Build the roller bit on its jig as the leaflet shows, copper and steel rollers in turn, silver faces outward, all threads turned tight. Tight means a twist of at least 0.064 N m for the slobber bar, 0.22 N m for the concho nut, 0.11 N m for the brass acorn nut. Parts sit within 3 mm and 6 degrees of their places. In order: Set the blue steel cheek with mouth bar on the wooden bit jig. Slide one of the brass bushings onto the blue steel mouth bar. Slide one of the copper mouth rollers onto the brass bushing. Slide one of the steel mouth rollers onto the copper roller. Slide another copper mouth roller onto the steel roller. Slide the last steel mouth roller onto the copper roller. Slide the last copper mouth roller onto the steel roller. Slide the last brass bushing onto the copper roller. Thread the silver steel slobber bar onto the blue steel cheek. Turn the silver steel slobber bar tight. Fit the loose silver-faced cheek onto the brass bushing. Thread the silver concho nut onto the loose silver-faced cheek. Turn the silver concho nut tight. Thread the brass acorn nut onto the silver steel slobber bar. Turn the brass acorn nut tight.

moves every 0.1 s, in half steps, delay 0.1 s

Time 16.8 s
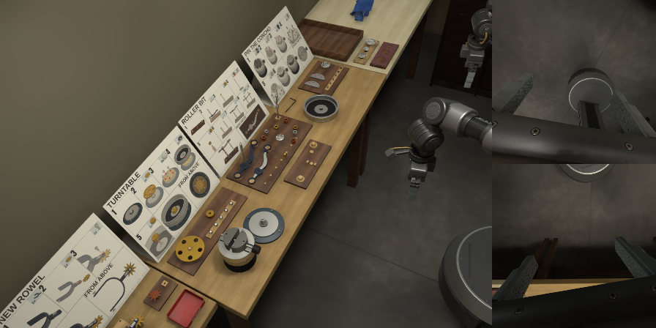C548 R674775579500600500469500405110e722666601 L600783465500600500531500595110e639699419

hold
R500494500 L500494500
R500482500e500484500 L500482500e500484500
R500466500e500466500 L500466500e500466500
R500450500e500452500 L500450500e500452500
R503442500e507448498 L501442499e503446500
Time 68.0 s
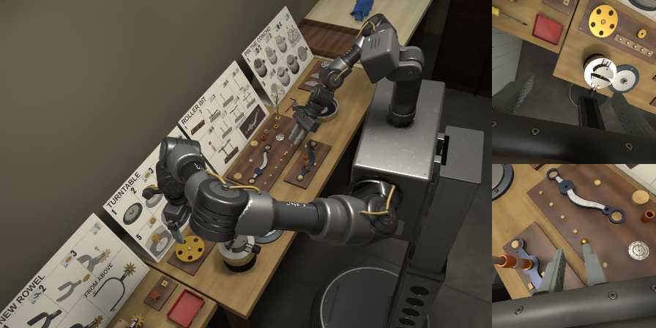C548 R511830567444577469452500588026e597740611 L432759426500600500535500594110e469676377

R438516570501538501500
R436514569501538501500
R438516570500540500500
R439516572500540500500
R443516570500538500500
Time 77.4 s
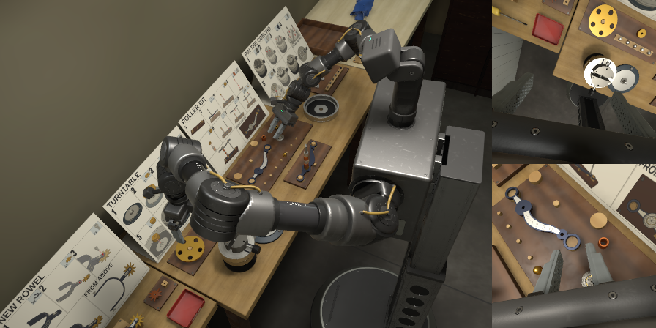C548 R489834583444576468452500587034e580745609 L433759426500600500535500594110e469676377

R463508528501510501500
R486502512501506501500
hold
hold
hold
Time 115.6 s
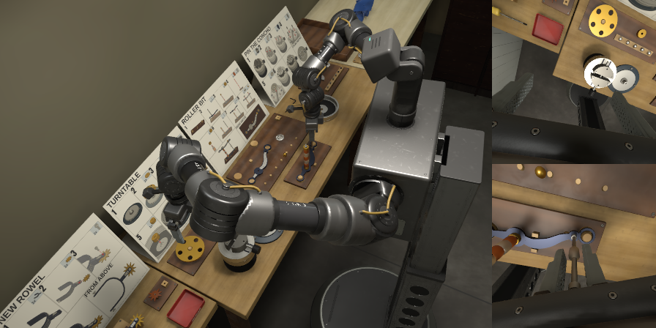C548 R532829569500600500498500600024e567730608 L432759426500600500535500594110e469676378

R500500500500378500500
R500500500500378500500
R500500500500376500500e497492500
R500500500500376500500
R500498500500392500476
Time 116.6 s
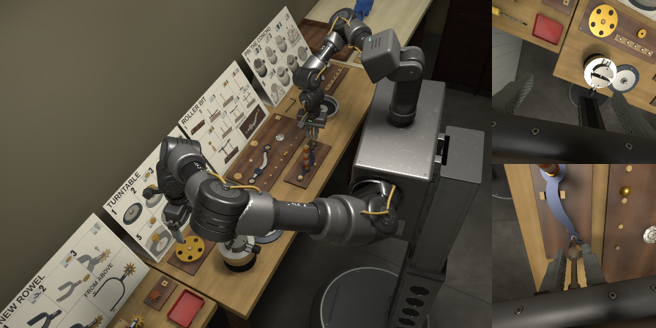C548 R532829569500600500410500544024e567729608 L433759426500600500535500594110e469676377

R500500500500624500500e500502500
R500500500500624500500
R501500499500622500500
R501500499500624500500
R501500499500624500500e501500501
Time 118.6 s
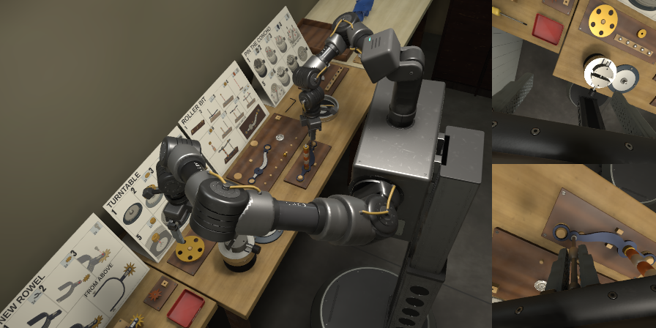C548 R532829569500600500508500400014e570734609 L432759426500600500535500594110e469676378

hold
hold
R499498499500500500500
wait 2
R500498500500454500510
R500498500500408500500
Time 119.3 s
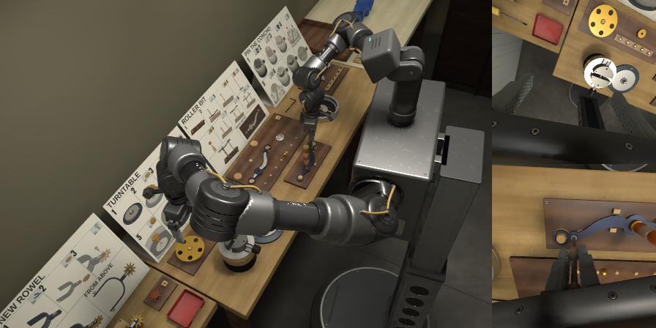C548 R532829569500600500474500403014e569733608 L433759426500600500535500594110e469676378

R500498500500380500500
R500498500500378500500
R501500499500374500500e494490500
R501500499500376500500
R500500500500376500500
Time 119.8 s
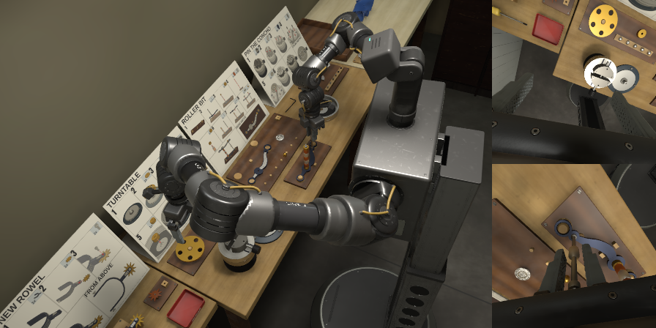C548 R532829569500600500560500420024e569733608 L433759426500600500535500594110e469676377

R500500500500376500500
R500500500500378500500
R501500499500378500500e494490500
R501500501500376500500
R500500500500376500500
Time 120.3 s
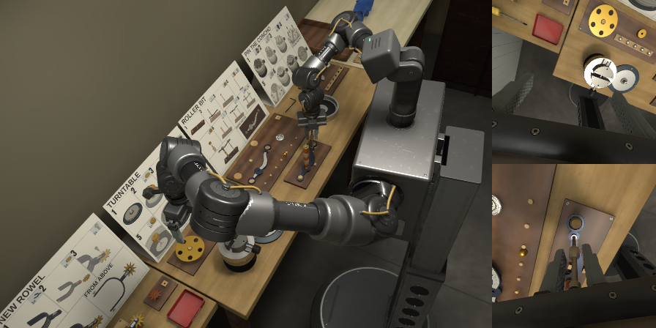C548 R532829569501600500599500512024e568732608 L433759426500600500535500594110e469676378

R500500500500376500500
R500500500500376500500
R500498500500378500500e496494499
R500500500499376501500
R500500500499378501500
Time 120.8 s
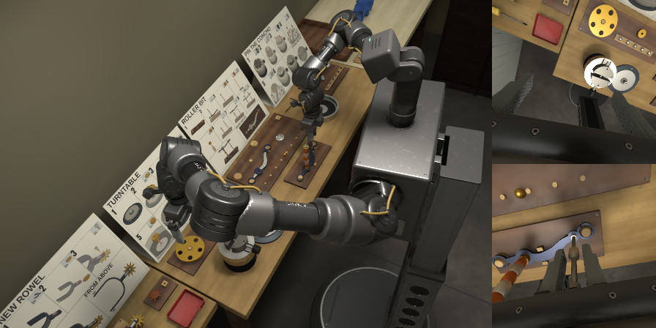C548 R532829569501600500539499592024e567731608 L432759426500600500535500594110e469676378

R500500500500378500500e496494499
R500498500500378500500
R500498500500376500500
R501500499500376500500e497492500
R501500499500376500500
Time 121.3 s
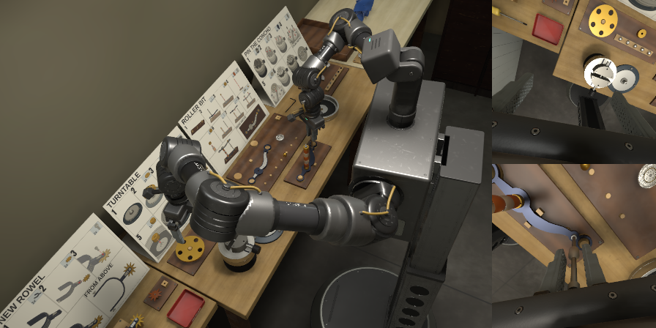C548 R532829569500600500440500580024e567730608 L432759426500600500535500594110e469676378

R500500500500376500500
R500500500500392500476
R500500500500470500500
R500500500500556500500e500500500
R500500500500612500500
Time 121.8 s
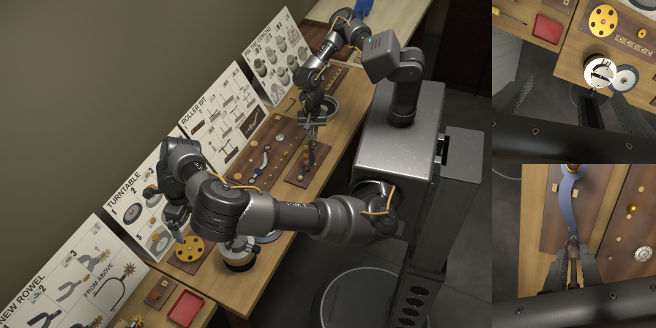C548 R532829569500600500400500509015e566729608 L432759426500600500535500594110e469676378

R500500500500624500500
R500500500500624500500e503502503
R500500500500624500500
R500500500500622500500
R500500500500622500500
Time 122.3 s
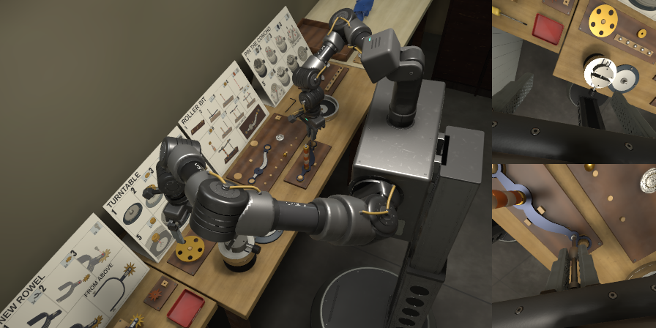C548 R532829569500600500453500588014e567729608 L432759426500600500535500594110e469676377

R501500499500624500500e500502500
R501500499500622500500
R501500499500622500500
R500500500500622500500
R500500500500624500500e504504501
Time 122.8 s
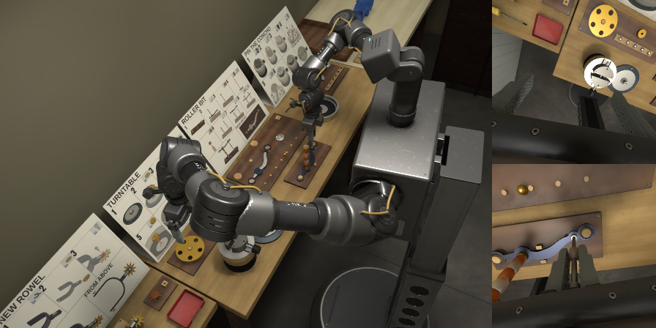C548 R532829569500600500552499586014e567731608 L432759426500600500535500594110e469676378

R500500500500624500500
R499500499500624500500
R499500499500624500500e501500501
R499500499500624500500
R501498499500624500500
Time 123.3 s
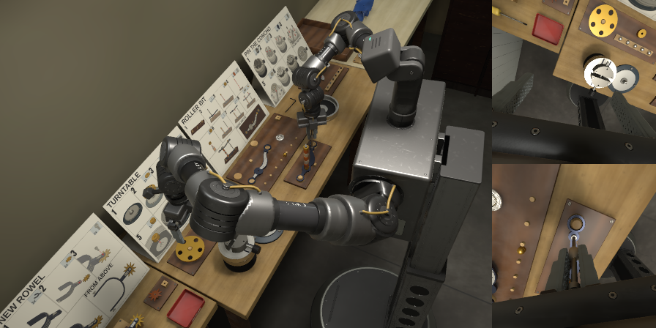C548 R532829569500600500600500497014e568732608 L433759426500600500535500594110e469676378

R501498499500624500500
R500500500500622500500e503504500
R499500499500622500500
R499498499500624500500
R499498499500624500500e499502499
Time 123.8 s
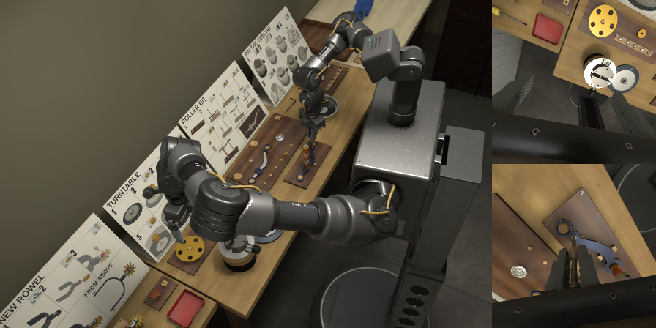C548 R532829569500600500548500412014e569733608 L433759426500600500535500594110e469676377

R500498500500616500500
R500498500500576500500
hold
hold
hold
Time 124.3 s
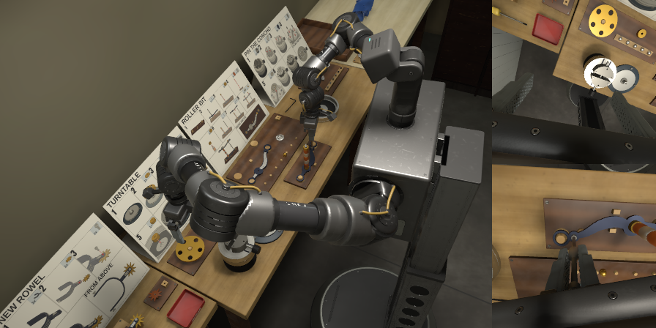C548 R532829569500600500474500403014e570734609 L432759426500600500535500594110e469676378

R500498500500454500510
R500498500500408500500
R500498500500380500500e497494500
R500500500500378500500
R500500500500378500500
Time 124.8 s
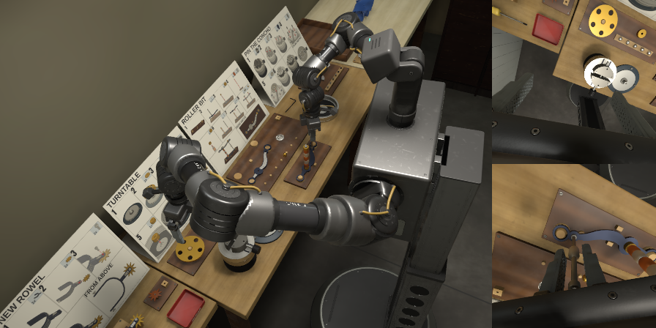C548 R532829569500600500523500403024e569734609 L432759426500600500535500594110e469676378

R501500499500376500500e497496500
R501500499500376500500
R500500500500378500500e494490500
R500500500500378500500
R500500500500376500500
